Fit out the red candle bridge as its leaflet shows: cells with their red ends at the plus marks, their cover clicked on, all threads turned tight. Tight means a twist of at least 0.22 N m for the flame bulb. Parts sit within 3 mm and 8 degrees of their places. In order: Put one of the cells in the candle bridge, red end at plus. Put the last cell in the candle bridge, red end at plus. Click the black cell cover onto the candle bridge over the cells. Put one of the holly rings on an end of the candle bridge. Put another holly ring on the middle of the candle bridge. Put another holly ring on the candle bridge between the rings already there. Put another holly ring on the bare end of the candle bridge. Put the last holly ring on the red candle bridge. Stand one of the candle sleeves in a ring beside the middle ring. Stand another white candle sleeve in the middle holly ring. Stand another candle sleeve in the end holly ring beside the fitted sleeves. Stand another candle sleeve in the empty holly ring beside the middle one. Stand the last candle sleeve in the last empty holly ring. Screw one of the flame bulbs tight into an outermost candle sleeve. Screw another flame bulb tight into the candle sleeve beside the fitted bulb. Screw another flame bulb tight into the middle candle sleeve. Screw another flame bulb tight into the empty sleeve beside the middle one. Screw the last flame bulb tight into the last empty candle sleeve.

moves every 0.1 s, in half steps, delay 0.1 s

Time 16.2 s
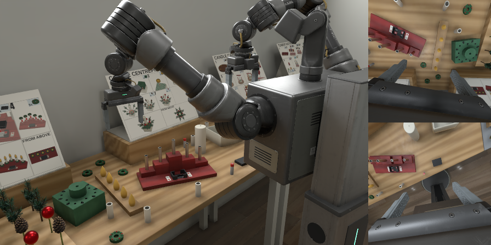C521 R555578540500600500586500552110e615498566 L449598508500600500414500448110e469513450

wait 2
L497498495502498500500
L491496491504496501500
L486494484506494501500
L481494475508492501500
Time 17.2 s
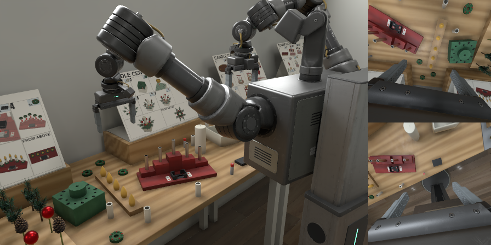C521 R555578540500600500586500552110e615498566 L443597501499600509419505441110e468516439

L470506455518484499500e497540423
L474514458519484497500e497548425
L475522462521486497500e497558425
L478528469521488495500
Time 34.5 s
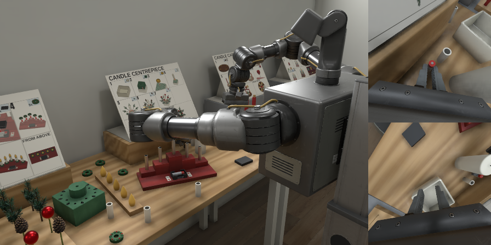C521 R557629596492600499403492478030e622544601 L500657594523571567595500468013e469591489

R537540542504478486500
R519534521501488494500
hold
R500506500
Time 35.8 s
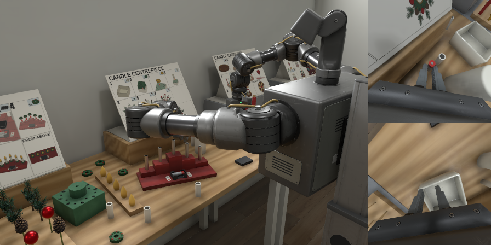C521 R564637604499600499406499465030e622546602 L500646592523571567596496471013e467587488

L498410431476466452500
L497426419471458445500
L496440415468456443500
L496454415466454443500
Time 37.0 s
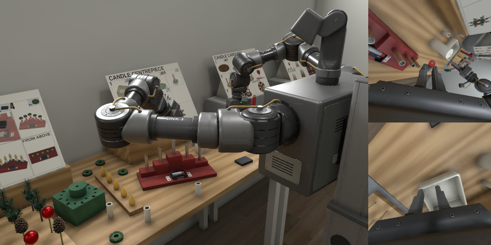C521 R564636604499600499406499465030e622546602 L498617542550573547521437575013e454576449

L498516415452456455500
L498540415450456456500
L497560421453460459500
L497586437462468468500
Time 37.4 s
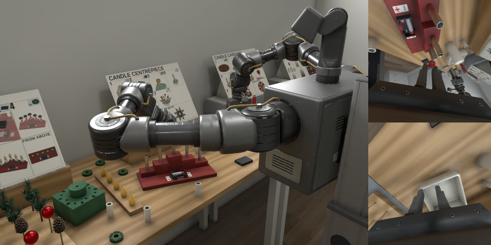C521 R564637604499600499406499465030e622545602 L497622528557572540485462591013e454578439

L498602455473478478500
L499596476484488488500
L499574490
L498542498498498500500
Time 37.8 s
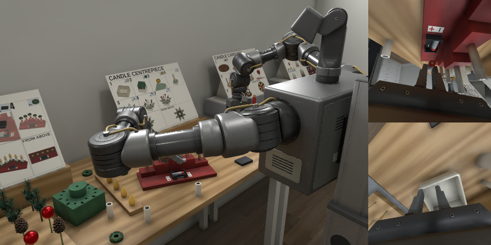C521 R564636604499600500406499465030e622545602 L497642520563569536468481593013e455588432

hold
hold
L502500498
hold
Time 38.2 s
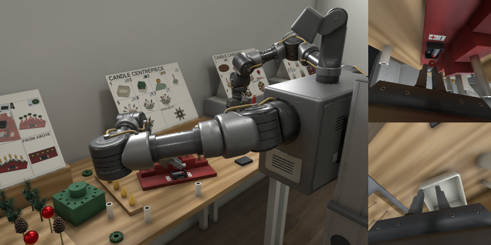C521 R564636604499600500406499465030e622545602 L497645520562570536467481593013e455589432

L500508500
L500524500
L502534500
L502534500
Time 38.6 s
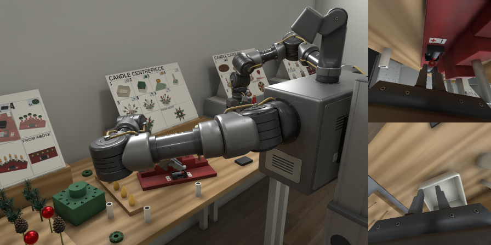C521 R564636604499600500406499465030e622545602 L497649519562570536467481593013e455591432

L500526500
L500520500
L500512500
L500506500
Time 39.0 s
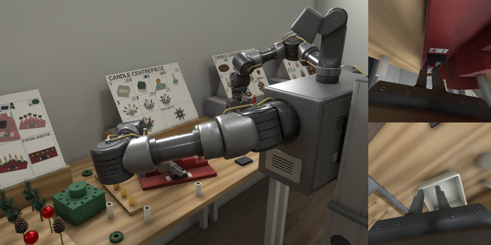C521 R564636604499600500406499465030e622545602 L497653520562570536467481593013e456592432

L500502500500500500510
L500500500500500500507
hold
hold
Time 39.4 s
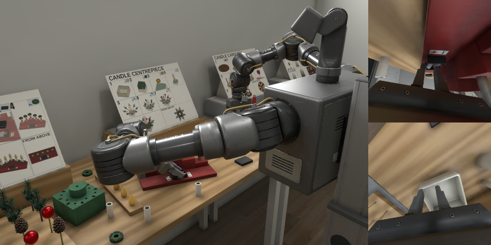C521 R564636604499600500406499465030e622545602 L497653520562570536467481593020e456593433

hold
hold
L503482496
L503464492
L505456491
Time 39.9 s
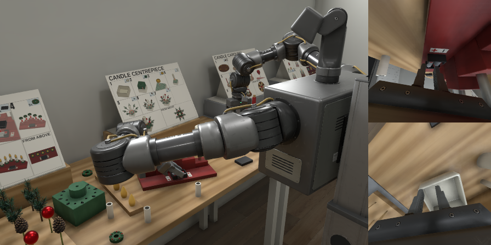C521 R564637604499600500406499465030e622545602 L497651519562570536467481593020e456592432

L509460493502502502500
L527472494503508508500
L547484497504514517540
L576496503506522527540
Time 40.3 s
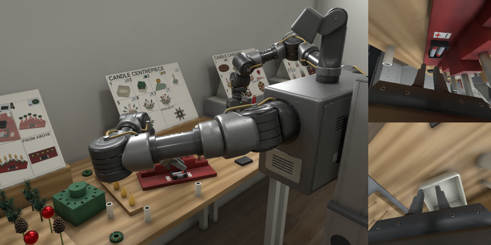C521 R564636604500600500406499465030e622545602 L502644518560573534473478594020e455589432

L596502508509530536540
L607508513509536540540
L606508521507538539540e506486640
L601508530505540539540e519480664
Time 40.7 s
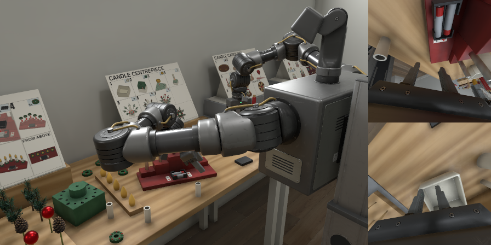C521 R564636604500600500406499465030e622545602 L522645520546584527502469595063e455588451

L596508536503542537527e541464684
L593506545501542536500e562438691
R502500500 L588506551499542536500e584416688
L584506560499544534500e610404677
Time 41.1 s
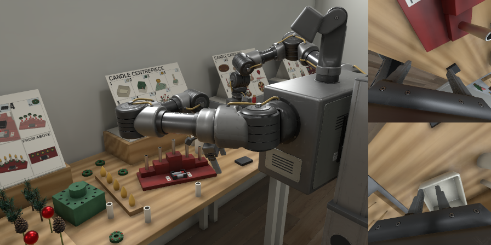C521 R564636604499600500406499465030e622545603 L541647529530594517537472589090e467577489

L580508566495544534500e623422657
L574504575494544531500e640420637
L568506578492544529500e645440614
L561508583492544527500e647444592
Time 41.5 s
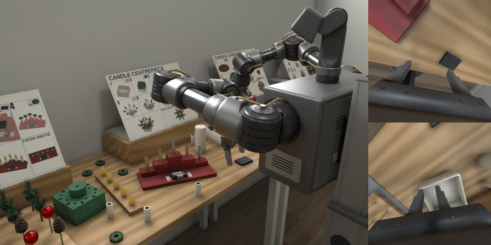C521 R564636604499600500406499465030e622545602 L556648543512599506567487573090e494562517

L555512581490540525500e645458575
L536516558494526517500e604476547
L518516531497514508500
L503520510
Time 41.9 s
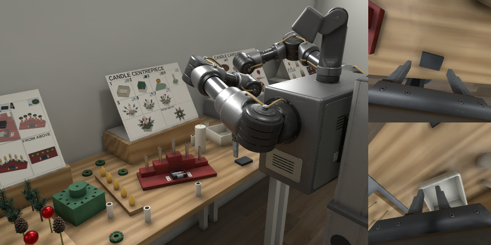C521 R564636604499600499406499465030e622545602 L564651555500600500581500559090e514556527

L500522502
L500518498
hold
L500500500
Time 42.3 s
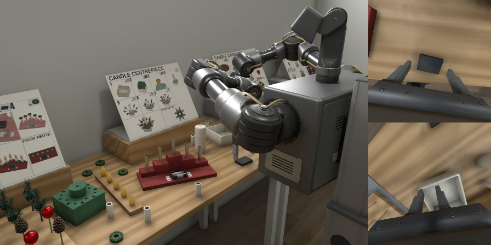C521 R564636604499600500406499465030e622545602 L564655555500600500581500558090e516559528

hold
hold
hold
L500518500500502500500
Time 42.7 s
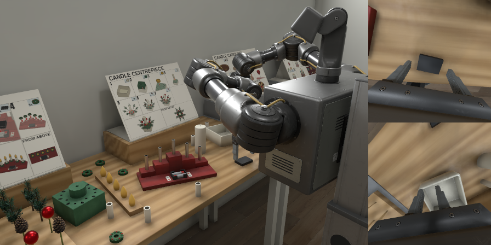C521 R564636604499600500406499465030e622545602 L564655555500600500581500558090e516559528

L500534500500504500500
L500534498
L500520500
L500510500
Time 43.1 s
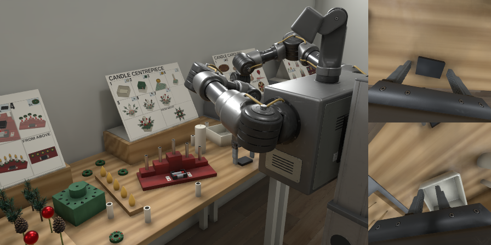C521 R564636604499600500406499465030e622545602 L564660555500600500582500557090e516563529

hold
hold
L500498500500500500460
L500498500500500500460
L500500500500500500460
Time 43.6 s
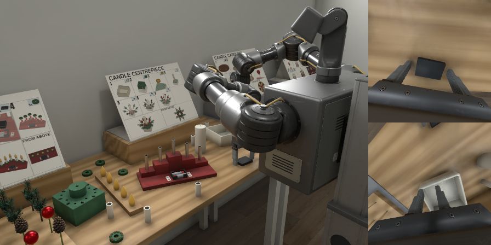C521 R564636604499600500406499465030e622545602 L564661555500600500582500557084e516564529

L500500500500500500460
L500500500500500500460
L500500500500500500490
L500500498500500500490
L502500498500500500490
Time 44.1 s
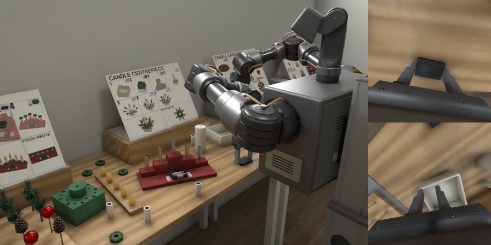C521 R564636604499600500406499465030e622545602 L564661555500600500582500557064e516564529

hold
L500500500
hold
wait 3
L500480500
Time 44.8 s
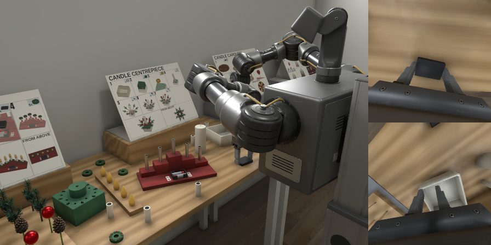C521 R564636604499600500406499465030e622545602 L564661555500600500582500557064e516564529

L500462500
L496460497
L487472492500502500500
L461474476500504500500
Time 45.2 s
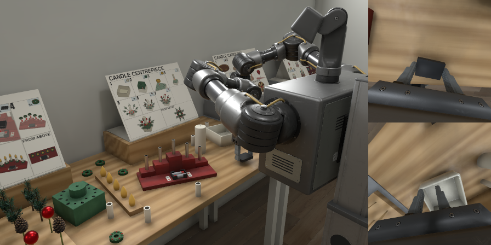C521 R564636604499600500406499465030e622545602 L563655555500600500582500557064e515559527

L435472460500508500500
L415472445500510500500
L408476438498510500500e413468441
L405476440498510500500
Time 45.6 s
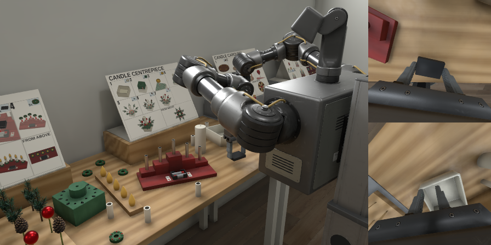C521 R564636604499600500406499465030e622545602 L550649547500600501585500552064e499553518

L403476440498510502500
L405476440500512500500
L402478438500512500500
L403478440500510500500
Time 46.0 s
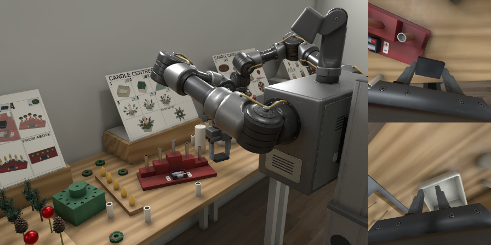C521 R564636604499600499406499465030e622545602 L533645536500600500589500546064e486550507

L403476440498510502500e435478406
L405476440498510502500e441480403
L405478440498512500500e444482395
L411484443500510500500
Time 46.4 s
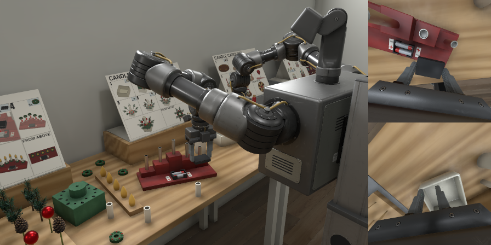C521 R564636604499600500406499465030e622545602 L513640524500600500592500539064e472546488

L420490450500508500500
L448498466500506502500
L474506484
L492514497
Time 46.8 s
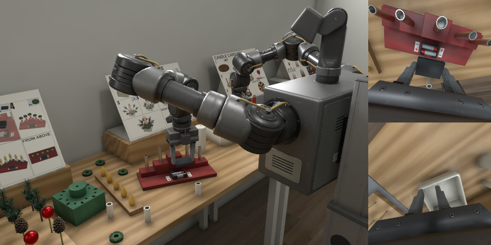C521 R564636604499600500406499465030e622545602 L498638515500600500594500534064e463545470

L498514500
L500510500
hold
hold
